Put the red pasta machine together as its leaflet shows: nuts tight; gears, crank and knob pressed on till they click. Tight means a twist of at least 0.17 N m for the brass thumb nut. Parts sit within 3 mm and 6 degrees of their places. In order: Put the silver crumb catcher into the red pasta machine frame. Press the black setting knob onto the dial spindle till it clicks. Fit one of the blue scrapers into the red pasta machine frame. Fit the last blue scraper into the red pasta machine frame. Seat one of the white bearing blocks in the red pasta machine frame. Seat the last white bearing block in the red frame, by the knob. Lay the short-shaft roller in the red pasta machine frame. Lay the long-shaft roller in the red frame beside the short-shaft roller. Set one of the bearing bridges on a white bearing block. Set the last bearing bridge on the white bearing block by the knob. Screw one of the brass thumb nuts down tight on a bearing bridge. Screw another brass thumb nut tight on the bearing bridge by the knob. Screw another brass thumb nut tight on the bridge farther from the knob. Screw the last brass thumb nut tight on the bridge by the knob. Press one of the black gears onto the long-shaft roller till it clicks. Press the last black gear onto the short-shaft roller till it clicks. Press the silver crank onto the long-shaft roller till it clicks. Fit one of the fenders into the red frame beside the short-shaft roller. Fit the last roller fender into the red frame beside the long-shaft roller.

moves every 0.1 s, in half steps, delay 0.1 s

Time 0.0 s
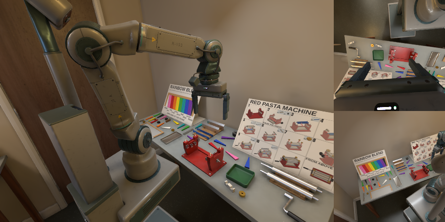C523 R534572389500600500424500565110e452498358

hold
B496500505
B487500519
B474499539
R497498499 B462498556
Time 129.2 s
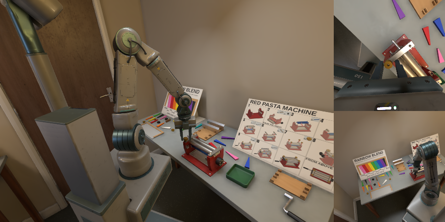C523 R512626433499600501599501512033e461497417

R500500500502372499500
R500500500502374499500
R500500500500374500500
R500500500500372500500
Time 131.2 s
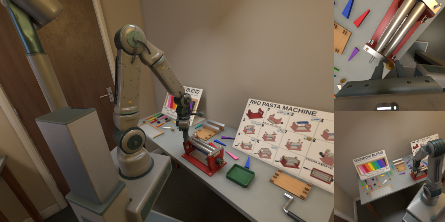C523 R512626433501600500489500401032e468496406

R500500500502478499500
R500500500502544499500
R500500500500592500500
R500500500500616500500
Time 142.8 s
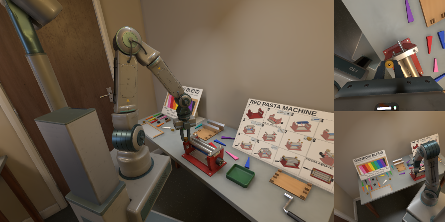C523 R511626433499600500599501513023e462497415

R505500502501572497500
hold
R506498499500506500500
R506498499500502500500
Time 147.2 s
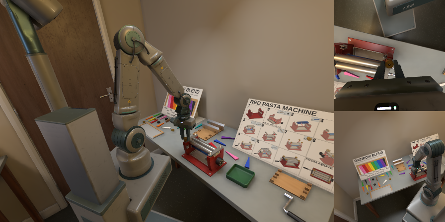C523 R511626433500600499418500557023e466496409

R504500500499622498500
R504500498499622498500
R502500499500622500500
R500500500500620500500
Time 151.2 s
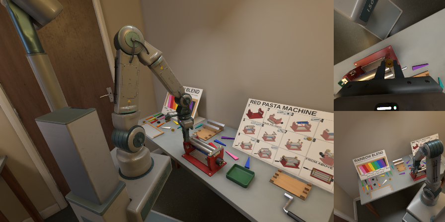C523 R511626433499600500483500598022e465496411

R500500500500616500500
R499500503500616500500
R499500503500616500500
R502500504499616498500
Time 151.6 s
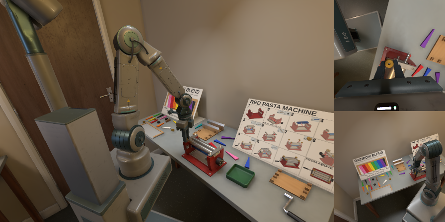C523 R511626433499600500559500581023e464496412

R503500505499616498500
R503500505500616500500
R504500505500616500500e487504524
R506500504499608498500
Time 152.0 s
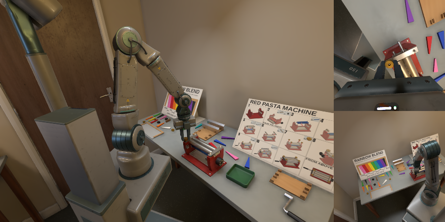C523 R511626433499600501599501513023e463497414

R506500504499572498500
R507500501501532497500
hold
hold
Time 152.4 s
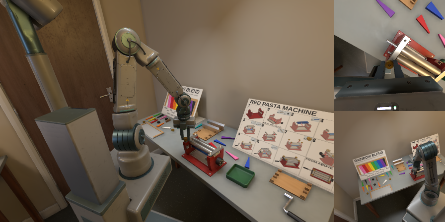C523 R511626433499600501596501472022e461497418

R506500499499530498500
R506500499499554498500
R504500500499544498500
R504500500500520500500
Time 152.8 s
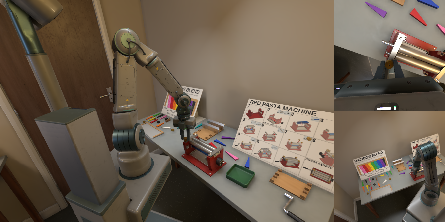C523 R511626433500600501587501451023e460497419

hold
hold
R504500500499500498510
hold
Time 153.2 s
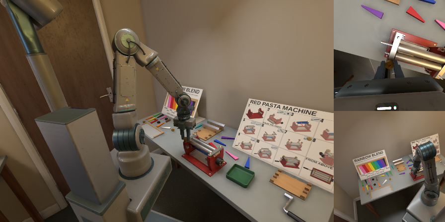C523 R511626433499600501585501448022e460497419

hold
hold
hold
hold
R500484500
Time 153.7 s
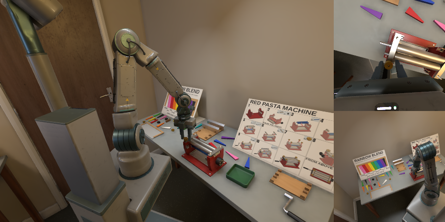C523 R512626433500600500585500448032e460498419

R498470501500498500500
R497464508500492500500
R493468523500482500500
R487472557500458500500
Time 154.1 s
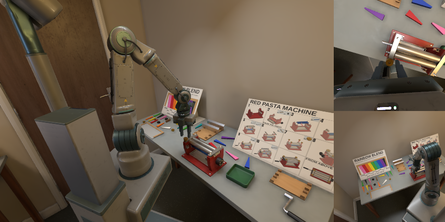C523 R511620435500600501587500451032e457496414

R477476586500434500503
R472490609500418500500
R471504616500412500500
R470518618501410502500
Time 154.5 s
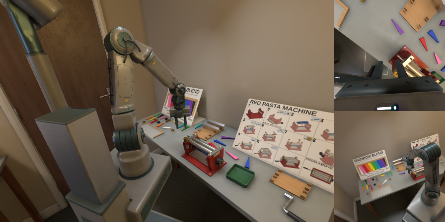C523 R507616450500600500599500488035e455496415

R470528618501410502500
R470536618500410500500
R471542620500410500500
R471548620501410502500
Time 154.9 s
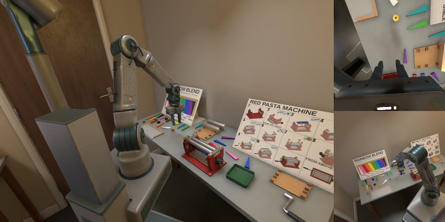C523 R501621473500600499587500549035e454501431

R472558618503412501500
R473568610503416501500
R477574600503424501500
R483570572501446502500
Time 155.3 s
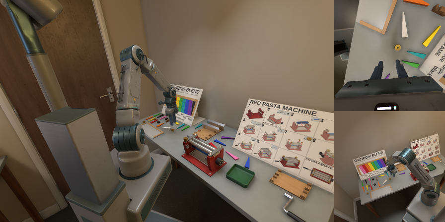C523 R493635500500600499536501593035e457511448

R492556544502468499500
R496532520502484499500
R498514505
hold
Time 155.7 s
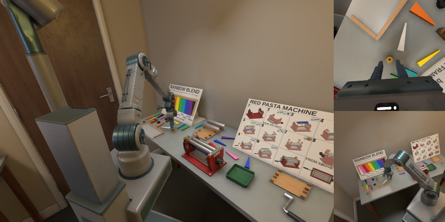C523 R491644508500600499514501599035e460520458

hold
hold
R500508500
R500518500
R500530500
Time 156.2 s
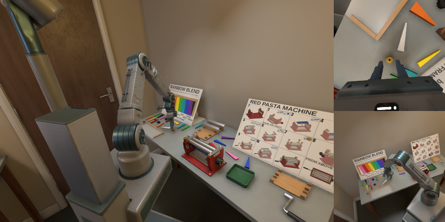C523 R491644508500600500514500599035e460520458

R501536502
R501532502
R500522500
hold
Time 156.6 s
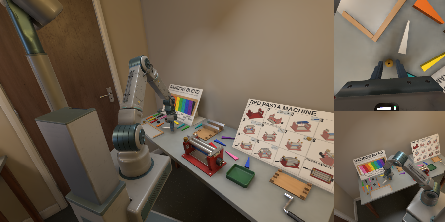C523 R491651508500600500515500599035e462524462

hold
R500500500
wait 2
R502500499500500500464
hold
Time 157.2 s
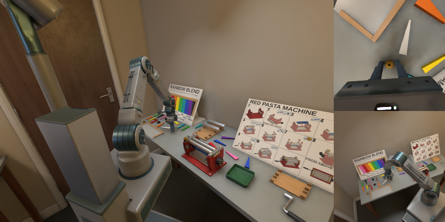C523 R491653508500600500515500599035e462525462

hold
hold
R500492500
R500476500
R503464496500496500500
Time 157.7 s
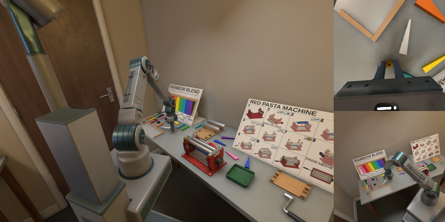C523 R491652508500600500515500599022e462524462

R508456485500488500500
R522448463500470500500
R542432434500446500500
R556424407500426500500
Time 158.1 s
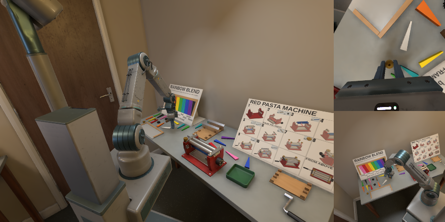C523 R493644505500600500505500600022e462518456

R564428392499414503500
R568440386498408501500
R571448384498404501500
R571454384498404501500
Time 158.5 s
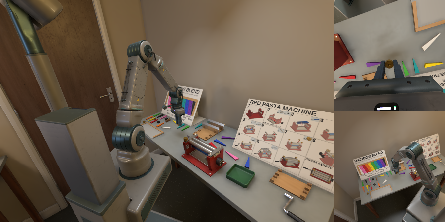C523 R504631487500600500457500590022e470506436

R569458385498404501500
R569462385500404500500
R569466383500402500500
R571470384500402500500
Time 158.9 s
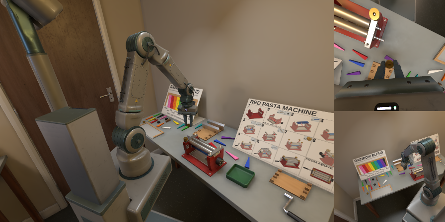C523 R521621461500600500407500536022e474500419

R569474385500404500500
R569478385500404500500
R569482385500404500500
R570494387498404501500
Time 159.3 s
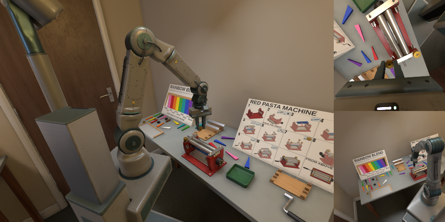C523 R535615438500600501405500469022e476498407

R568506388500406500500
R556520405500420500500
R541528432499442498500
R523528465499466498500
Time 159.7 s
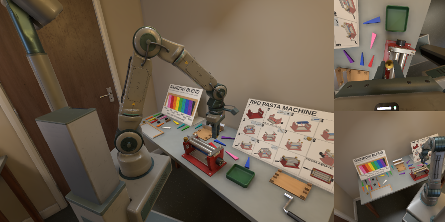C523 R548615418499600500437500422022e484500400

R511516486499484498500
hold
hold
hold
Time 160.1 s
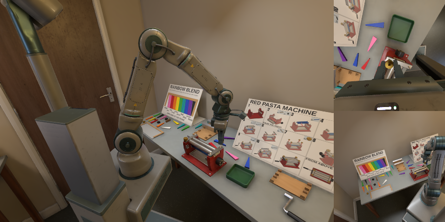C523 R552619411500600500455500410022e488502398

hold
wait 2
R498504501
R497508499
R497516499502500499500
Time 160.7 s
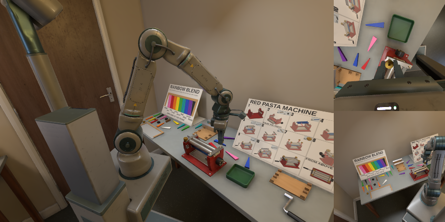C523 R552620411500600500455500411022e488502398

R498520501
R500518500
R500512500
R500506500
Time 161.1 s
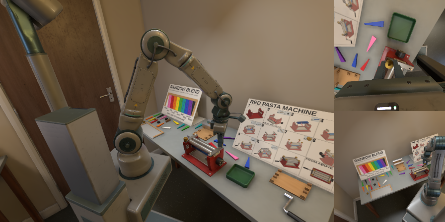C523 R552623411501600501455501411022e490503398

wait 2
R500500500
hold
R500504500
R500506500
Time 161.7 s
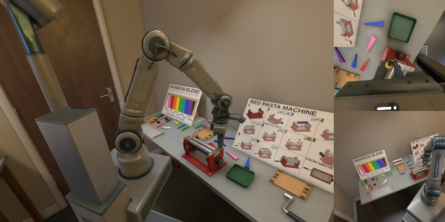C523 R552624411501600501455501411022e491503399

R500508500
R500506500500508500500
R500504500500548500500
R500504500500592500500
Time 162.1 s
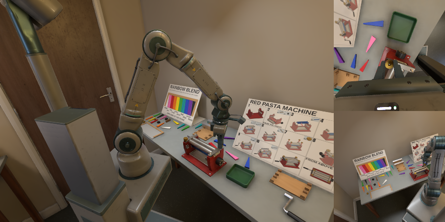C523 R552625411501600501454501411022e491503399

R500504500500618500500
R500504500500624500500
R500504500498624501500
R500504500498624501500
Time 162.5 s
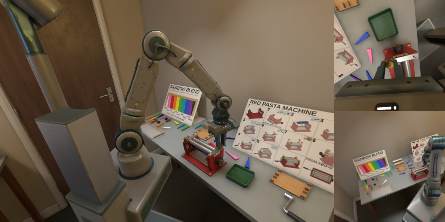C523 R552625411501600500407501465022e490503403

R500504500500624500500
R500504500500626500500
R500504500498626501500
R500504500498624501500
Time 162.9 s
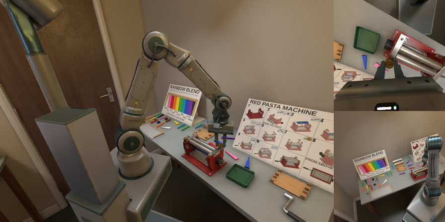C523 R552625411501600500408501538022e490504409

R500504500500624500500
R500504500500624500500
R500504500498624501500e499512545
R500504500498626501500
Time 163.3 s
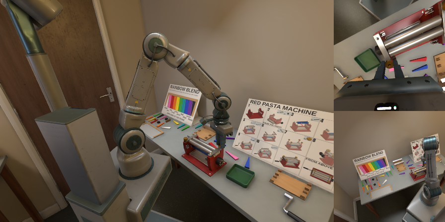C523 R552625411500600500480500598022e489505415

R500504500498626501500
R500504500498624501500
R500504500498624501500
R500504500498624501500
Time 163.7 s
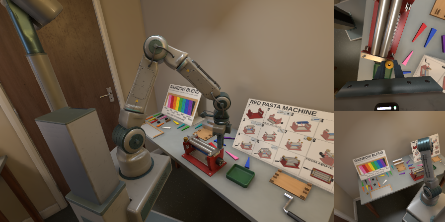C523 R552625411499600500562500578022e489507423

R500502500498624501500
R500502500498624501500
R500502500498626501500e497530559
R500502500498626501500
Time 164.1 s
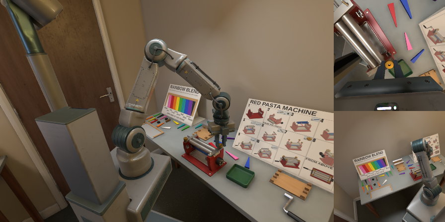C523 R552625411499600501600501504022e488511432

R500502500498624501500
R501502502498616501500
R501502502500576500500
R501502502500532500500
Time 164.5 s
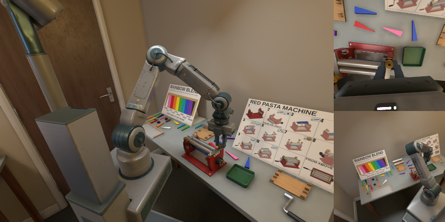C523 R552625411499600501568501427022e488518443

hold
R499502503
R499502503500492500511
R498502501500450500500
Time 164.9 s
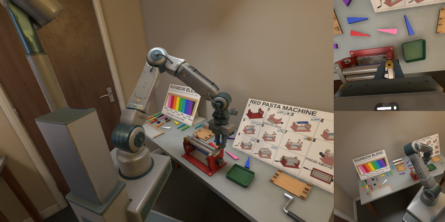C523 R552625411500600501557501418022e488519445

R500502500500404500500
R501500497502378499500
R502500499502374499500
R500498500500372500500
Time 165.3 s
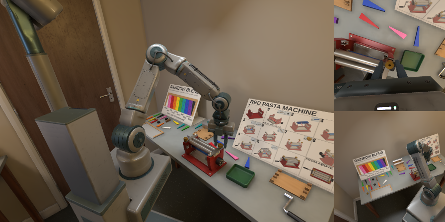C523 R552626411499600500592501461033e488514438

R500498500500372500500
R500500500500372500500
R500500500500374500500
R500500500500374500500e503486463
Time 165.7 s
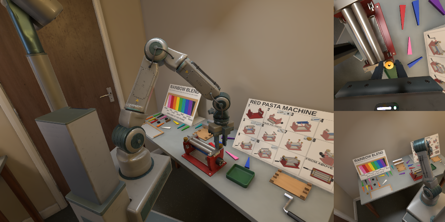C523 R552626411499600500588501548033e488509427

R500500500501374502500
R499500498501372502500
R500498500502372499500
R500500500502374499500
